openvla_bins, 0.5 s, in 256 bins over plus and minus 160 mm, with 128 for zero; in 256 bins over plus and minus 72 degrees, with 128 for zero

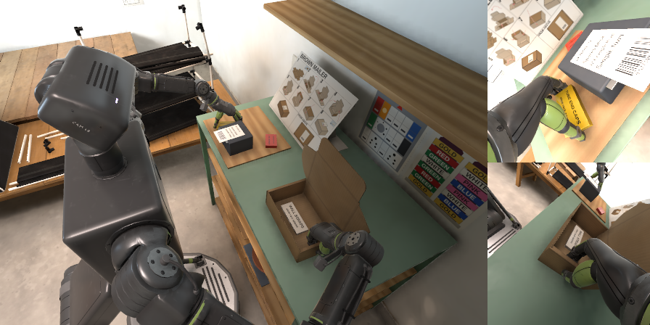R 223 265 817, 2 68 74, -40 -67 62, 6, tips 16 38 123, 23 59 125, 6 58 123, -10 43 55, -22 42 51. L -75 -171 1253, 0 68 74, -100 1 -1, 96, tips 15 12 123, 21 -101 125, 4 -99 125, -13 -100 122, -28 -94 108. Base. Camera 1611, -1 -68 -74

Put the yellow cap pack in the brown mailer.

128 128 128 128 128 128 0 128 128 128 128 128 128 128 128 128 128 128 128 128 128 128 128 106 106 128 128 128 219 127 127 128 128 127 128 128 128 128 129 127 128 128 128 128 128 128 128
